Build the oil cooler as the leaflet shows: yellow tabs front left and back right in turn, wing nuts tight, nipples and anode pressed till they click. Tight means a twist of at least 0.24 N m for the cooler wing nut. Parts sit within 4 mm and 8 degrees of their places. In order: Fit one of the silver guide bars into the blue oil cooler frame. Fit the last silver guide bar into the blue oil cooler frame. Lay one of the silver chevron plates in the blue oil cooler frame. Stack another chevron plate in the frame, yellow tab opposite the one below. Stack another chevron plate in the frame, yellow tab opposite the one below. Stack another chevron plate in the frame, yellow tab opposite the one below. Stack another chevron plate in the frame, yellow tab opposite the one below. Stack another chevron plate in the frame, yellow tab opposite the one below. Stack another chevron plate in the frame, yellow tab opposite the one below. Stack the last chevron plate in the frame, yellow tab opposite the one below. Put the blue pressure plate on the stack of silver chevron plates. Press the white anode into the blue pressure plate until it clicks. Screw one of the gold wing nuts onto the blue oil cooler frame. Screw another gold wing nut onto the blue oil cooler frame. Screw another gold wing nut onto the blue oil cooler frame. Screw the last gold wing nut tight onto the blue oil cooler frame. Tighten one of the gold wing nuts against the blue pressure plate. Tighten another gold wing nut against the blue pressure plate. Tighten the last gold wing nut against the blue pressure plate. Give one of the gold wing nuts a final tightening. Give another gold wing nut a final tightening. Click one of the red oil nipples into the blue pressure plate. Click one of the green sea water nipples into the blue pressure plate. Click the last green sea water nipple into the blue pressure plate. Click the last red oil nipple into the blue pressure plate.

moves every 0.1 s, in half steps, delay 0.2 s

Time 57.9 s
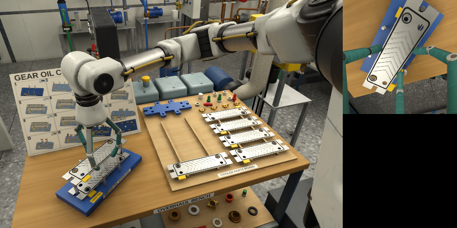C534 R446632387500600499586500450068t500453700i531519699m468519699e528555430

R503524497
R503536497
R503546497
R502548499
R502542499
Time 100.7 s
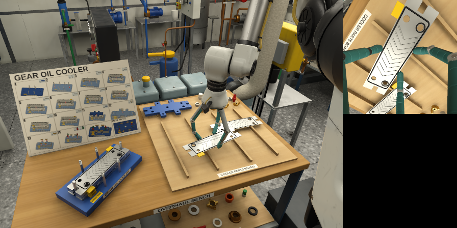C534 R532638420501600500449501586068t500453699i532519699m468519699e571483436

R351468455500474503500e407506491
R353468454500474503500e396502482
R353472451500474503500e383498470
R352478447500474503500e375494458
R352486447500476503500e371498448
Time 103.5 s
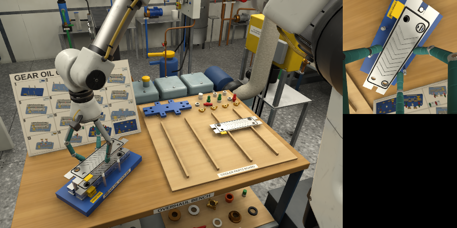C534 R441632392500600499414500551068t500453699i532519699m468519699e503493414

R503524497
R503532497
R503534497e477522486
R502528499e475510477
R502516499e480504480
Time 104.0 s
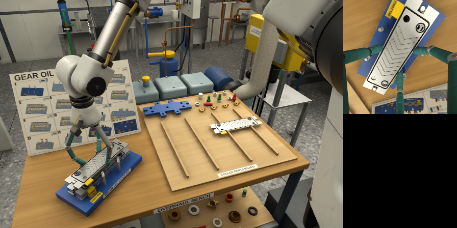C534 R441637391500600499414500551068t500453699i532519699m468519699e501496413

hold
hold
hold
hold
Rt500509499i498494500m501495500
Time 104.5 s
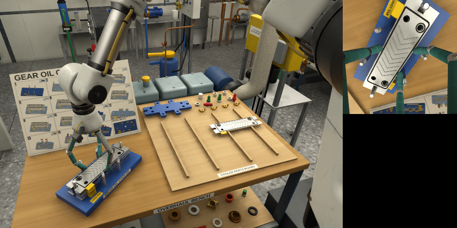C534 R441641391500600499414500551068t500453699i532519699m468519699e497496409

R502492496t500503500i499498500m500498500
R502474496t500499500i501500500m499500500e516502518
R507456499t500499500i501501500m499500500e532498533
R526440512500502500500t500499500i502501500m498501500e550482544
R552438526500506500500t500498500i503501500m497501500e565470549
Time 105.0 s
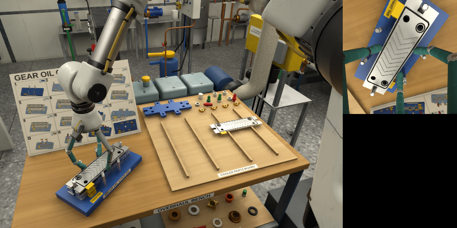C534 R441639391500600499414500551071t500451699i532520699m467520699e498496410

R589452547502512499500t500495500i507503500m494503500
R620474560502518499500t500497500i508504500m492504500
R639490570502520499500t500501500i507503500
R644496573500522500500t500503500
R644498573500522500500t500503500
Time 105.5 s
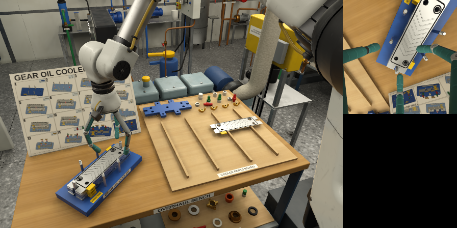C534 R457629401500600500418500557085t500447699i540524699m460523699e514489421

R644498573499524498500e640504556
R643500569500524497500e634494540
R643498569502524499500e617476517
R643498569503524497500e594458497
R644498573503526497500e573444483
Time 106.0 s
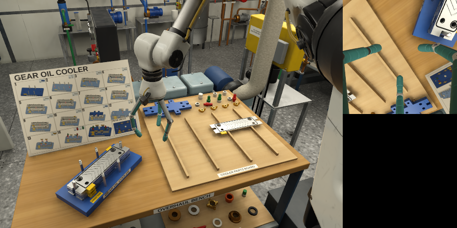C534 R486629416499600499428500570085t500451699i542524699m458524699e545487436

R644498573502526496500e554442476
R646498574502526499500e544446474
R646498574502526499500
R646498574502526499500
R646498574502524499500
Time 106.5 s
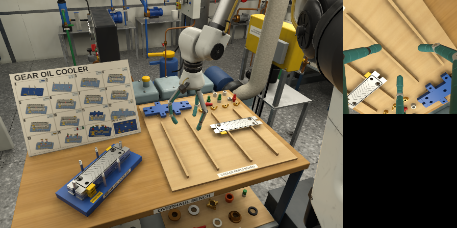C534 R521629435500600499445500583085t500451699i542524699m458524699e563475432

R646498574502524499500
R644502573502522499500e516496497
R639508572503520497500
R620528557502516499500
R595546541500514497500
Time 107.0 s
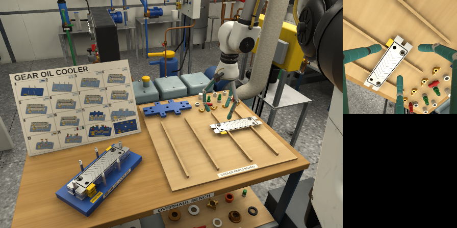C534 R553629452499600500461500592085t500451699i542524699m458524699e569468428

R557556522e504560534
R525552510e461552532
R506532500502502499500e458536521
R499514496e482522513
Re502512506
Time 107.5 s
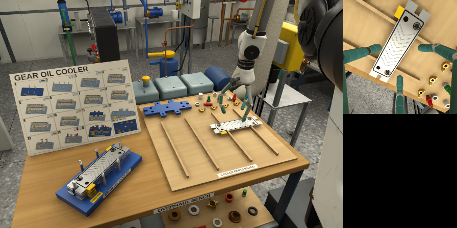C534 R569639460500600499468501595085t500451699i542524699m458524699e573477433

hold
hold
R499508493e471520510
R499522490e430532514
R499536487e411548517
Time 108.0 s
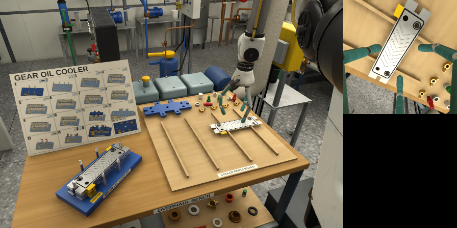C534 R569640461500600500469500595085t500451699i542524699m458524699e568478434

R494546484500500500500e418558516
R491550484e431560515
R495542488e502546520
R502520496e474528507
Re474518501
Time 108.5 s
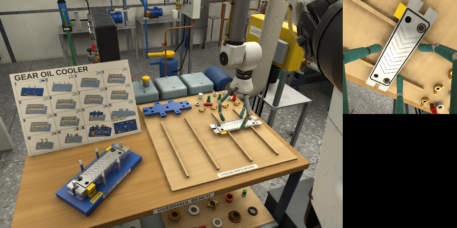C534 R568648460502600501469499595085t500451699i542524699m458524699e554486437

Re459514499
Re458514497
Re458514497
hold
hold
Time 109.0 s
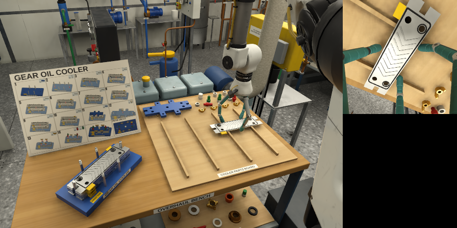C534 R568650459500600500469500595085t500451699i543525699m458524699e556488438

Rt500503500i497498500m503499500
Rt500505500i496497500m504497500
Rt500505500i496497500
Rt500505500i496498500m504497500
Rt500499500i496498500m500500501
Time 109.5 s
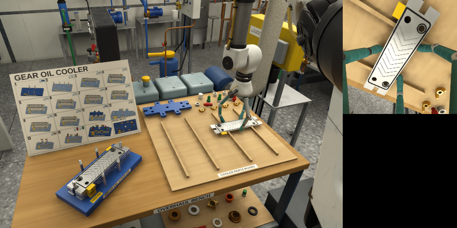C534 R568650459500600500469500595079t500454699i540523699m461523699e556488438

Rt500499500
Ri496497500m499500500
Rt500505500m505497499
Rt500510499i493495499m510494498
Rt500511499i492494499m511493499
R500494497t500511499i491493499m508493499
R500476497500498500500t500511499i493492499m505493500
R499454496500492500500t500510499i495492499m503493499
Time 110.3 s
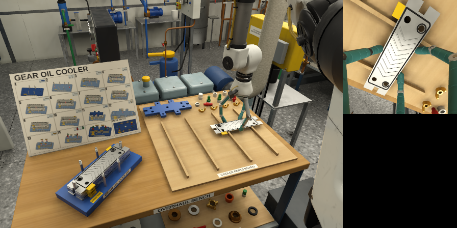C534 R569650459500600500469500595070t500455699i533522699m467522699e556488438

R489424491501472502500i496491499m503492499
R474406480500450500500
R437410462500424500500
R403432441500406500500i497491499m502492499
R377460427500392500500
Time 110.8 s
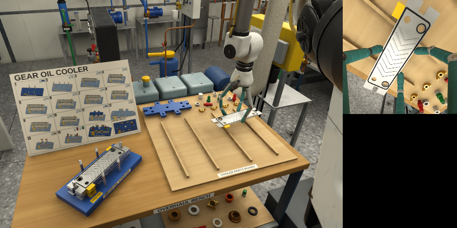C534 R565637458500600500450500587069t500455699i532521699m467521699e557477433

R365482419500386500500
R365494416500382500500
R372500418498386501500i498491499m502492499
R403500436498410501500
R440500457498440501500e460506476
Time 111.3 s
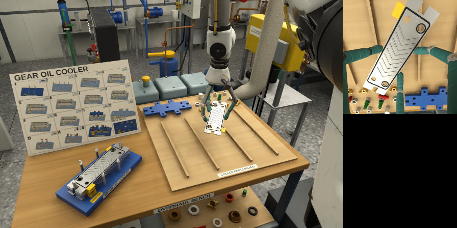C534 R538630442501600501402500519070t500454699i533520699m467520699e530468419

R468498475498462501500e500500500
R473498481500470503500e519498513
R473498484500472503500e516498512
R471498483498472501500e512500511
R472498480497472500500e507504508
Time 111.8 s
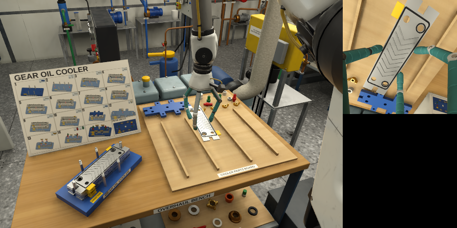C534 R525631434500600501403500476070t500454699i533520699m467520699e516469410

R473498478498472501500e505506509
R480498483498478501500
hold
hold
hold
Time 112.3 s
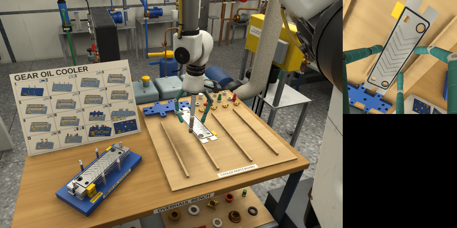C534 R519631430499600499409499458070t500454699i533520699m467520699e516468410

R498486513500492500500
R492474531500482500500
R485458556500466500500
R479446570500456500500e595474539
R455444561500444500500e605480543
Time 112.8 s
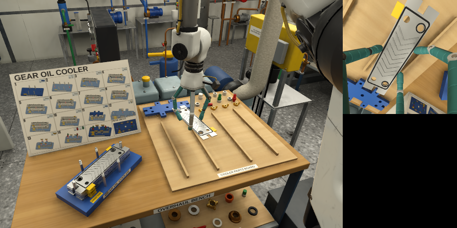C534 R518629434499600499413499451070t500454699i533520699m467520699e518467411

R433450535503436500500e598494544
R414472490503428500500e559512536
R406492447503424500500m501493500e526526533
R405508419501420502500e510540536
R405512408501418502500e510554545
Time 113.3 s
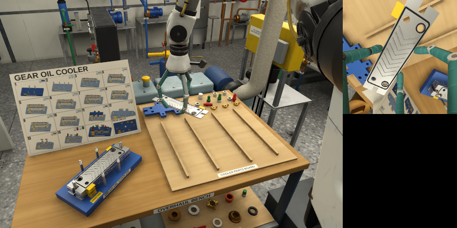C534 R504619441500600498445499417070t500454699i533520699m467520699e537463418

R408512408501418502500e493556538
R409512409500418503500
R408514408500418503500e463560525
R407514409500418503500e451558514
R408514411500420503500e439552500
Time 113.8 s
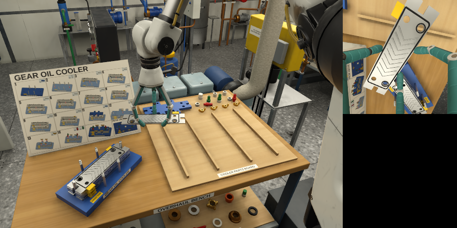C534 R483623422501600499505499400070t500454699i533520699m466520700e535472424

R409514409500422503500e436556497
R408514408498424501500e430552487
R412514409498428501500e426548477
R416514414498436501500e433552479
R424516420498446501500e438552478
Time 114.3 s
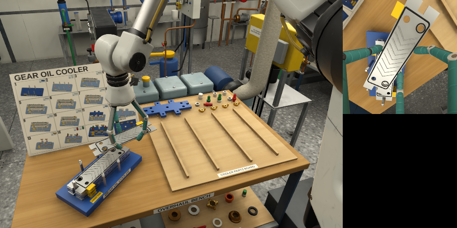C534 R462627402501600500562499422070t500454699i533520699m466520700e520483423

R441516440500460503500
R461518459500472503500
R480512477500484503500
hold
hold
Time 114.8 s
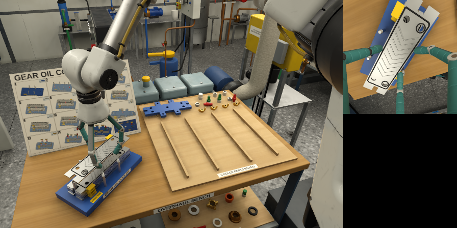C534 R448631388501600500586499448070t500454699i533520699m466520700e506491416

R504496499498500501500
hold
hold
R503502497
R502506496501502502500
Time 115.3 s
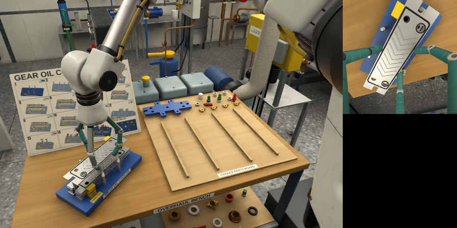C534 R447631388500600499586500450070t500454699i533520699m466520700e505492416

R503510497
R503512497
R503520497500500500500
R502528499
R500530497
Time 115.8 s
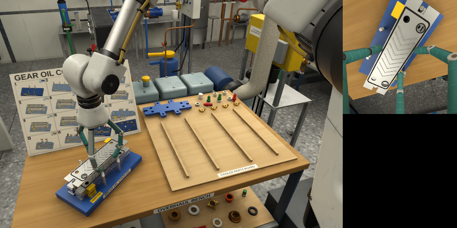C534 R447634388500600500586500449070t500454699i533520699m466520700e504493416

R503526497
R503514497
hold
hold
hold
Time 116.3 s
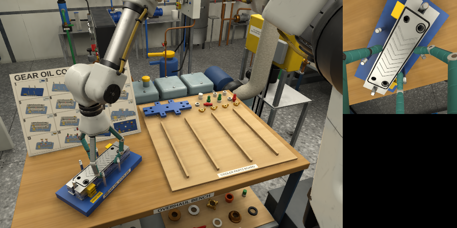C534 R447640388500600500586500449070t500454699i533520699m466520700e502497415

Rt500506499i499496499m500496499
R502492499t500499500i500500501m500500501
R503476497i501500500m499501500
R506458500t500499500i502501500m498501500
R520446520t500499500i502501500m497501500
R541444544t500498500i503501500m497501500
R567460577t500492500i511505500m490505500
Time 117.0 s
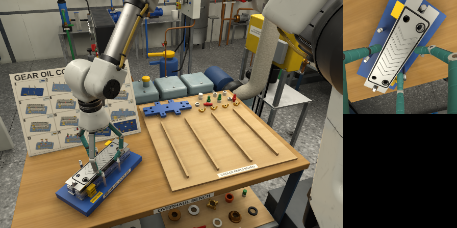C534 R447635388500600500586500449074t500452699i534521699m465521700e503495415

R589478601t500487500i515508500m486508500
R599492615t500484500i517509500m484509500
R603496620502502499500t500484500i516509500m484509500e626512567
R601498621502510499500i511506500e627518559
R599498621502520499500t500496500e630522551
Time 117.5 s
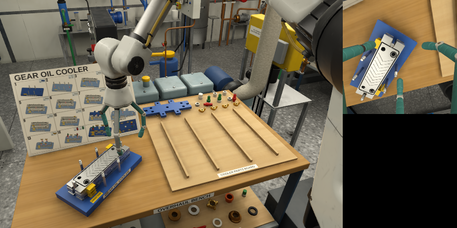C534 R462629406499600499586500449106t500438700i550529700m450529700e524491429

R593498623502530499500t500501500e624524540
R587498626502538499500e606518527
R580498633502542499500e581504514
R571498638503546497500e556500506
R558496644503548497500e535510506
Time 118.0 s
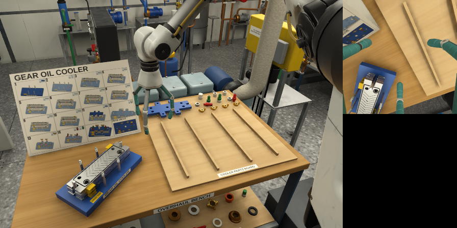C534 R483629434499600499576500436127t500429700i560535700m440535700e553495440

R543498646503548497500e525528510
R529500651502546499500e519554515
R519506646502542499500e514580519
R514516616502532499500e512592519
R512526583502524499500e506592516
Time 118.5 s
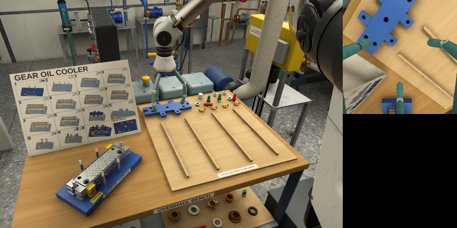C534 R495630470500600499546500411127t500429700i560535700m440535700e562498441

R509530559503516500500e501576510
R509534537503512500500
R507538517
R506528500
hold
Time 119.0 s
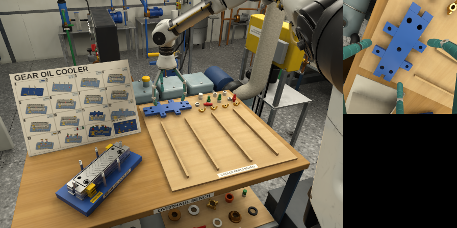C534 R496637488500600499531499405127t500429700i560535700m440535700e563514444

R502498493
hold
hold
R505506493
R508518493
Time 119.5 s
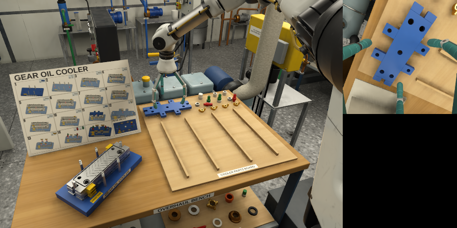C534 R496640488500600500530500405127t500429700i560535700m440535700e561516444

R509532492
R508538493
R508536493
R505528493
R503514495
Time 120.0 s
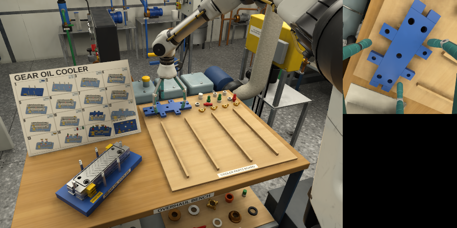C534 R497647488500600500530500405127t500429700i560535700m440535700e557516444

R503504495
hold
hold
hold
Rt500505500i496498500m503498500
hold
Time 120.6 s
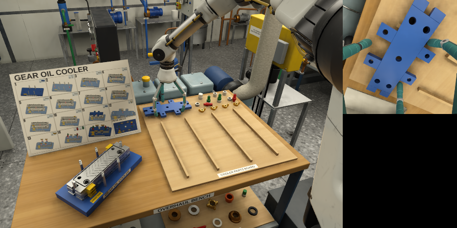C534 R496651488500600500530500405127t500429700i560535700m440535700e553517444

Rt500505500i496498500
R505494496t500505500i496498500m503498500
Rt500505500i496497500m503498500
R505494496t500505500i500499500m504498500
Rt500505500m504498500
